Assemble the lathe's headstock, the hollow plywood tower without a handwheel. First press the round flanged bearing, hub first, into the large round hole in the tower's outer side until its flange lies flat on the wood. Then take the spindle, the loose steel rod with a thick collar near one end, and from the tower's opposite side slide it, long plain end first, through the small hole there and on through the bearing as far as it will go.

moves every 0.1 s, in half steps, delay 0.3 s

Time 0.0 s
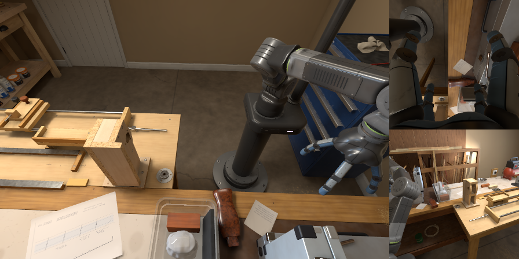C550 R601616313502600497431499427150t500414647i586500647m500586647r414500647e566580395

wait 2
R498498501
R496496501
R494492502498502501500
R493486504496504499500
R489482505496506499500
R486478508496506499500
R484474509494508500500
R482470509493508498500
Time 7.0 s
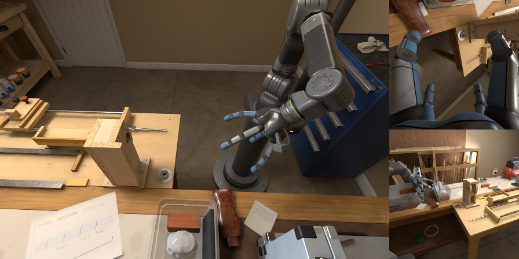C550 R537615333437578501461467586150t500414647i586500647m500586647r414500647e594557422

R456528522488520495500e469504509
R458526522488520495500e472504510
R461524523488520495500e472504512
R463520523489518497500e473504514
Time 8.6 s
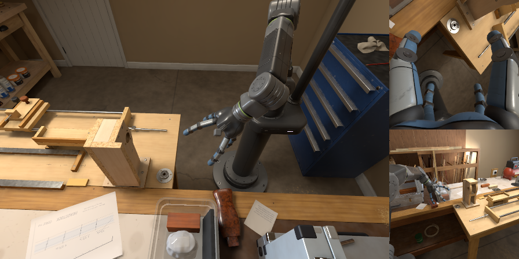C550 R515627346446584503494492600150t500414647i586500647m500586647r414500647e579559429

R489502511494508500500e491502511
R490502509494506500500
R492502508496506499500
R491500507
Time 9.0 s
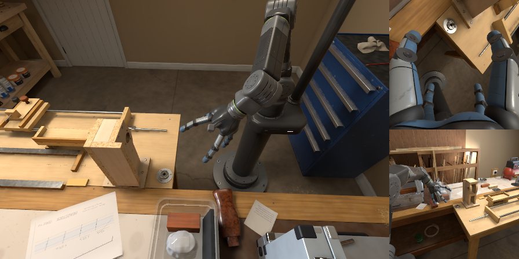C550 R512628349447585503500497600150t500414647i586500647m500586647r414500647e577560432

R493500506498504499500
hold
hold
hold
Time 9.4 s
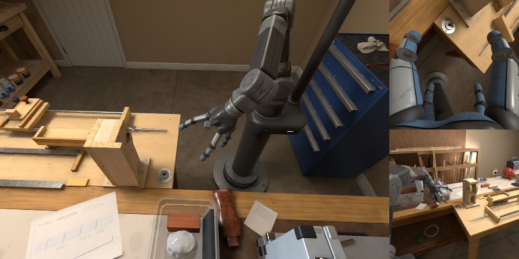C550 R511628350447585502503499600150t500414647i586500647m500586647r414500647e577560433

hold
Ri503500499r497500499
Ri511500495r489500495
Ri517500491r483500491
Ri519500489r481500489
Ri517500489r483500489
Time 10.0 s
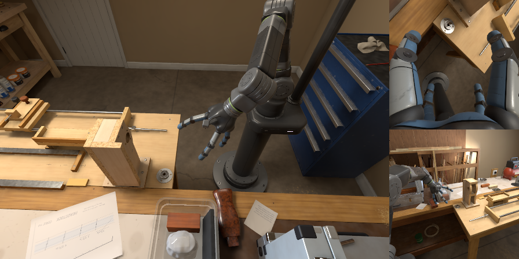C550 R510628351447585502504500600150t500414647i586500647m500586647r414500647e577560433

Ri512500491r488500491
Ri509500493r491500493
hold
Rt500501500
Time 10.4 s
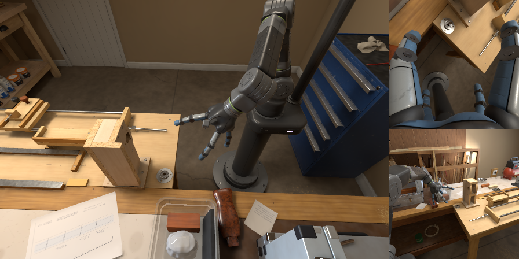C550 R510628350447585502504500600150t500414647i608500635m500586647r392500635e577560433

R495504497501500502500t500506500m500494500
R490508492t500511500m500489500
R482514486499500504500t500512500m500489500
R474520482499500504500t500510500m500490500
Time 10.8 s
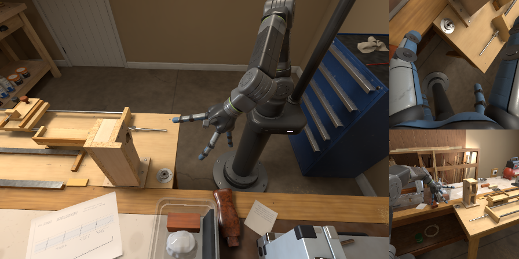C550 R510628350447585502504500600150t500415647i615500629m500586647r385500629e577560433

R469526479500500506500t500507500m500489500
R464528477500500506500t500505500m500489500
R462530475500500508500t500504500m500489500
R461530473t500506500m500489500
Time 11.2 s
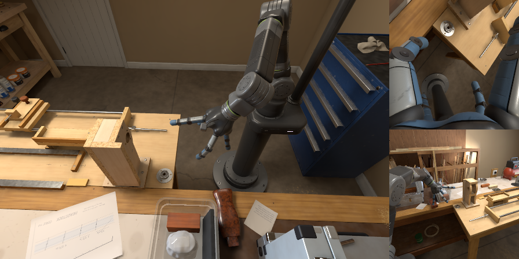C550 R508630349446584502504500600127t500429647i615500629m500572647r385500629e574561432

R460532474500500508500t500507500m500489500
R461532473t500508500m500489500
R461532473500500508500t500508500m500489500
R461530473500500508500t500508500m500488498
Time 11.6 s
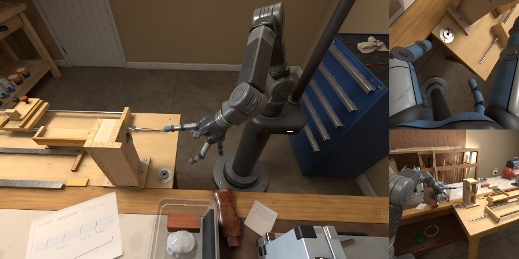C550 R502634345443582502504500600108t500435647i615500629m500559647r385500629e568564429

R461530473500500508500t500508500m500488494
R460530474500498508500t500507500m500488490
R462530475t500510500m500488488e466530476
R464530477500500506500t500512494m500496494e467530478
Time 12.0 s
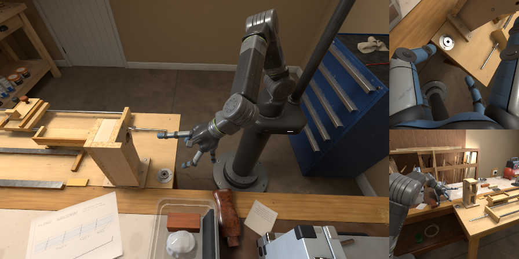C550 R496639341440580503504500600084t500445647i615500629m500545646r385500629e563568424

R468530482t500512491m500496495
R471530485499500504500t500511488
R475530492t500511493m500495497
R480530495t500515496i497500502m500483491r503500502
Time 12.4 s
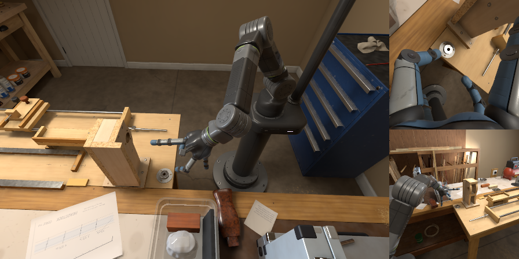C550 R490643337437578502504500600059t500458644i615500629m500533635r385500629e558573421

R483528498501500502500t500499500i499500500m500500499r501500500
R485528498t500497497i501500499m500504501r499500499
R487528499t500498498i502500498m500505503r498500498
R485528500t500500499m500504502
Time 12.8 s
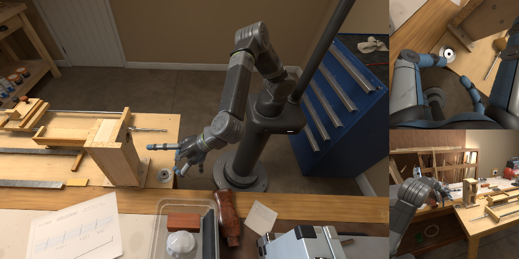C550 R486648336436577502504500600034t500473635i613500631m500524629r387500631e554576418

R486528502t500500499m500502501
R486530502
R485528500
R485528500
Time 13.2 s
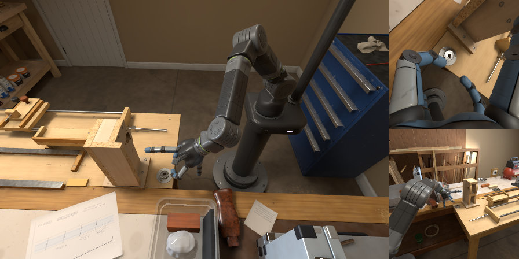C550 R484652336436577503504500600044t500470633i614500629m500529632r386500629e553578417

R485526500
R488528501
R488524501
R490520501
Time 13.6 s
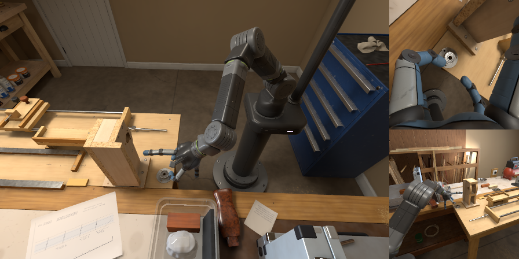C550 R482657336436577503504500600046t500469632i614500629m500531632r386500629e551580416

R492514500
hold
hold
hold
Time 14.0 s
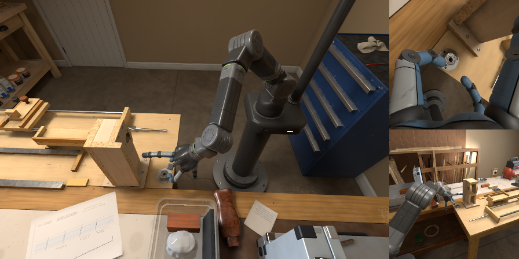C550 R480660336436577503504500600046t500469632i614500629m500531632r386500629e549582416

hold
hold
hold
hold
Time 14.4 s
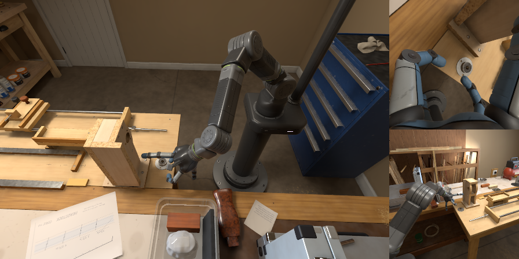C550 R479661336436577503504500600046t500469632i614500629m500531632r386500629e549582416

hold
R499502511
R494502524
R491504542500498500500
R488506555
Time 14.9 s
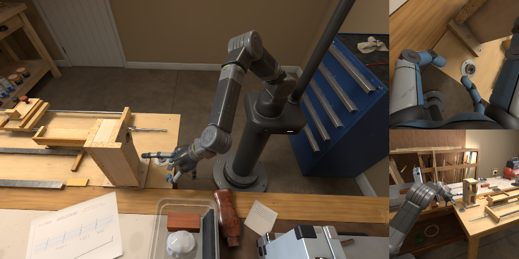C550 R479661336436577503504500600046t500469632i614500629m500531632r386500629e549582416

R487506564
R487508566
R488506561e507482542
R491506550
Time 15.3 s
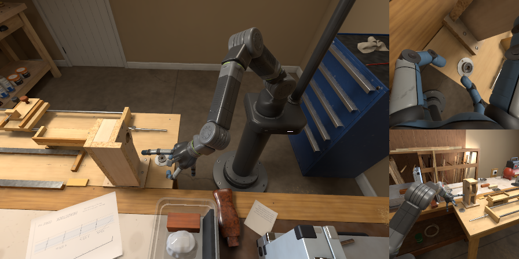C550 R478661341436576502503500600046t500469632i614500629m500531632r386500629e550580419

R493504535
R497502518
hold
hold
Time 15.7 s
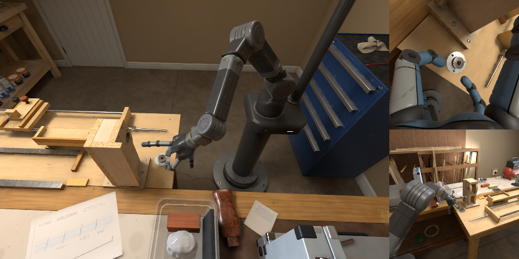C550 R477663350436577502503500600046t500469632i614500629m500531632r386500629e551577425

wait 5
R496506501
R490512503
R483520505
R476526504
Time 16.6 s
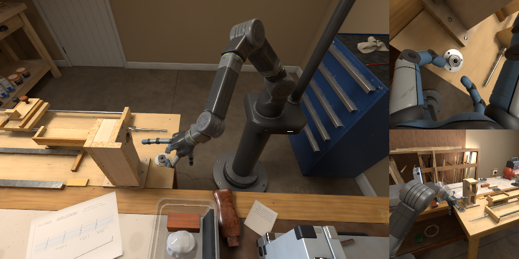C550 R476663352436577502503500600046t500469632i614500629m500531632r386500629e551576427

R474530505
R476530504
R479530506
R482526503
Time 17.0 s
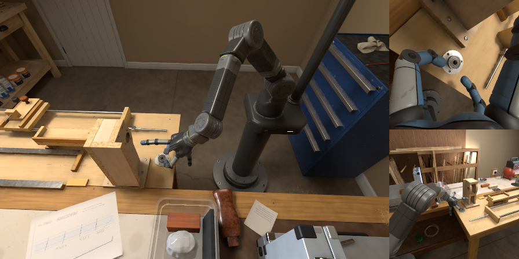C550 R474665353436577502503500600046t500469632i614500629m500531632r386500629e550578426

R486524502
R488522501
R490520501
R492514500
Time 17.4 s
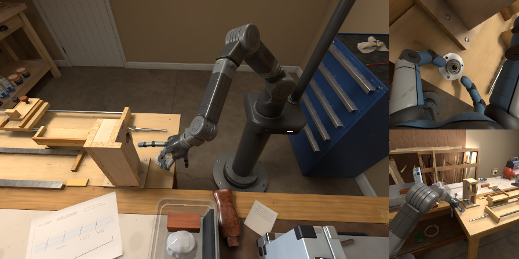C550 R471670354436577502503500600046t500469632i614500629m500531632r386500629e547580426

R496510499
hold
hold
hold
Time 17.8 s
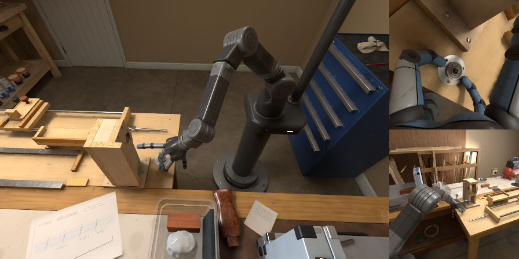C550 R469673354436577502503500600046t500469632i614500629m500531632r386500629e546582425

Rt500504500m500495500
hold
hold
Rt500505500m500495500
Rm499500500
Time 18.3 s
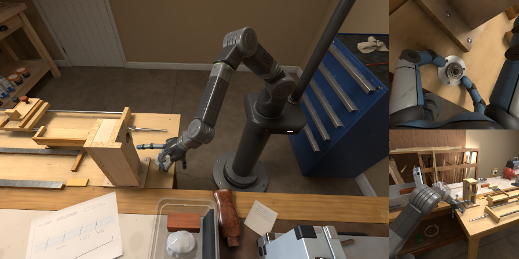C550 R469673354436577502503500600045t500469632i614500629m500530632r386500629e546582425

Rt500504500
Rt500499500m499499500
Rt500504497i498500502m500489495r502500502
Rt500510493i496500503m500479488r504500503
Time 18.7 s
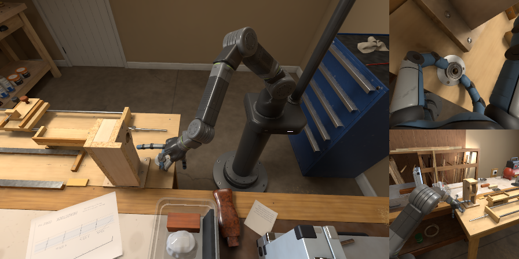C550 R469673354436577502503500600035t500475632i614500629m501526633r386500629e546582425

Rt500515490i494500505m500476483r506500505
Rt500511494i494500505m500483490r506500505
Rt500508496i494500505m500488494r506500505
Rt500507497i493500505m500490496r507500505
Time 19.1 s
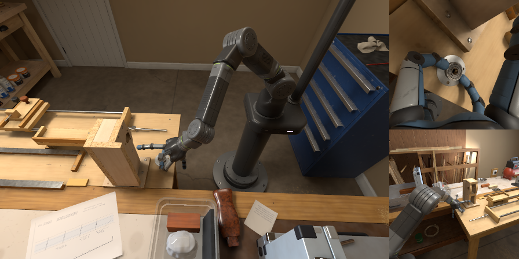C550 R469674354436577502503500600031t500476631i613500630m500523631r387500630e545583425

Ri493500504r507500504
Ri493500504r507500504
Ri493500504r507500504
hold
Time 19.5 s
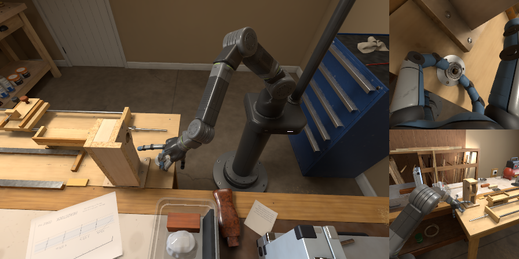C550 R469673354436577502503500600030t500476632i606500636m500523631r394500636e546583425

R500496500i495500503m500490494r505500503
R500490500500498500500i495500503r505500503
R502480499502498499500i495500503r505500503
R504468499504496501500i495500503r505500503
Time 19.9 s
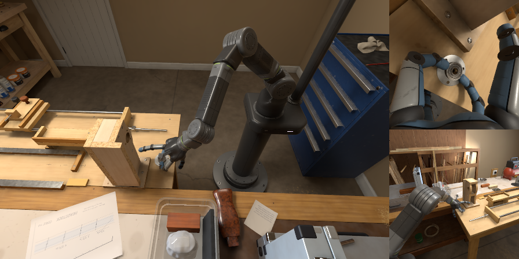C550 R469673354436577502503500600030t500477632i598500641m500523632r402500641e546583425

R508456498508490500500
R510444499515484500500
R515440500523476500500t500508495m500487493
R515442500531466500500t500510494i499500500m500485491r501500500e518480514
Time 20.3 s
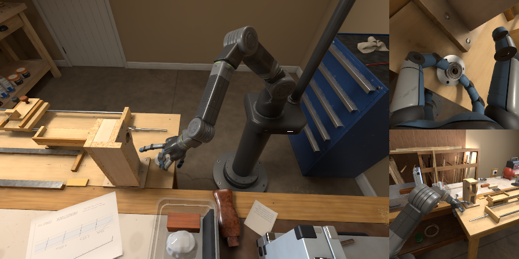C550 R469671354436577502502499600030t500477632i592500644m500523632r408500644e546582425

R513450501539456500500t500511492m501483489
R509464502549444499500t500513491m501480487
R504474501558436499500t500514490m501478485
R500484500562432498500t500515490m501477484
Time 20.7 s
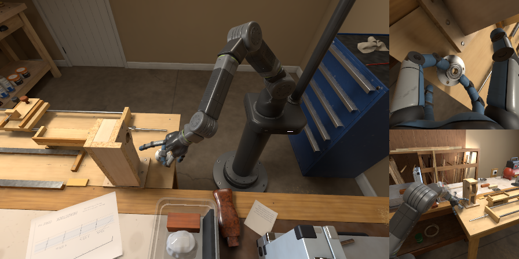C550 R471663354435576502491490599030t500477632i590500645m500523632r410500645e550578427

R498488501565428496500
R498490501565426496500
R498490501567426496500
R498492501567426496500
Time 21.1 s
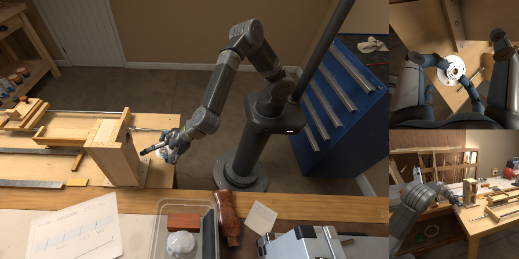C550 R472658354435576504462464585030t500477632i590500645m500523632r410500645e551577428

R498492501567426496500e493508504
R498494501567426496500
R498496501567426496500
R500498500567426494500
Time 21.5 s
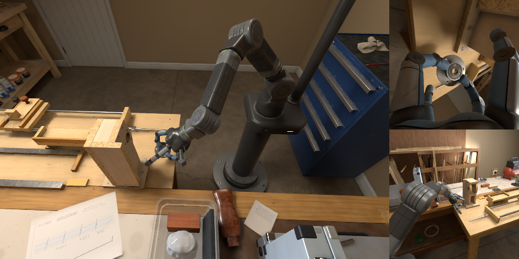C550 R471657354435576505435441548030t500477632i590500645m500523632r410500645e550577428

R502500499567426494500
R502500499566426492500
R502500499567426494500
R502502499569426493500
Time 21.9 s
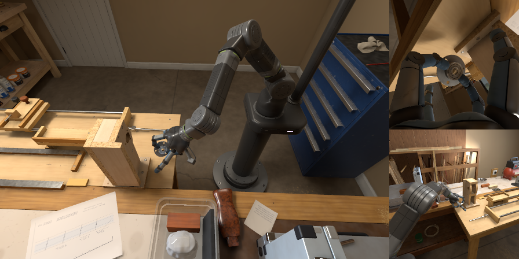C550 R471656354435576507424435497030t500477632i590500645m500523632r410500645e549578428

R502502499567426494500
R502506499566428492500e491510498
R500510500562434493500e489510499
R500518500557440495500
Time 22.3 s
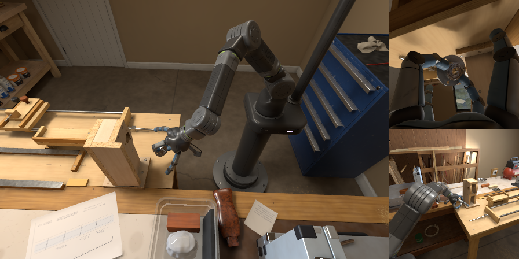C550 R472656354435575508433447448030t500477632i590500645m500523632r410500645e549579428

R500528500546450495500
R500536500538458496500
R498538501530466496500
R498536501524474497500
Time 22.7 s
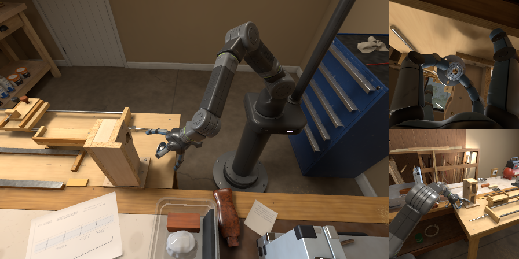C550 R472657354435575509457473414030t500477632i590500645m501523632r410500645e547580427

R498528501516482500500
R500518500
hold
R500502500502498499500
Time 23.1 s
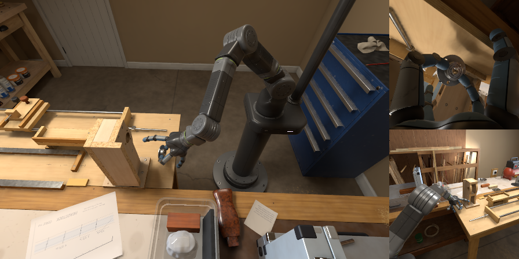C550 R471663354434575510476491403030t500477632i590500645m501523632r410500645e546582426

hold
hold
hold
R500506500
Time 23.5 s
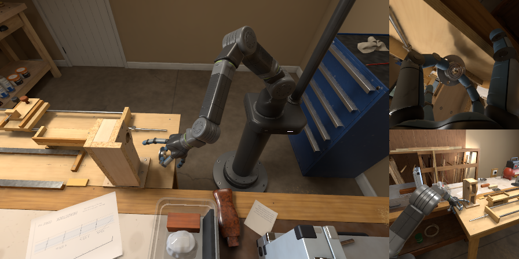C550 R471665354434574510480495402030t500477632i590500645m501523632r410500645e545583426

R498512501
R500518500
R502520499502498499500
R508516500
R514512498504496499500m499477485
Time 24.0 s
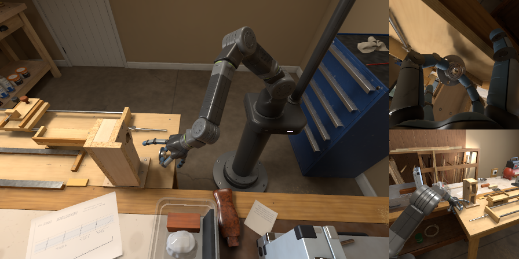C550 R471666354434574510480495402030t500477632i590500645m501523632r410500645e545583426

R518514497504496499500
R520516497504496499500
R518516497504496499500
R518518497504496499500m504478485
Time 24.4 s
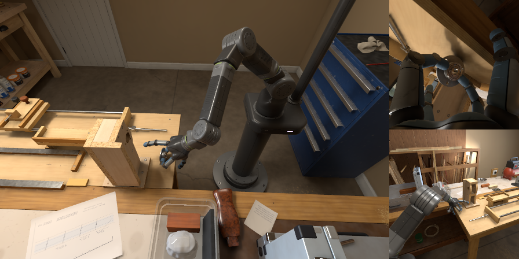C550 R472668354434574510481497402030t500477632i590500645m498523632r410500645e545583425

R516520498504496499500
R514522498
R510522499
R506520500501498498500
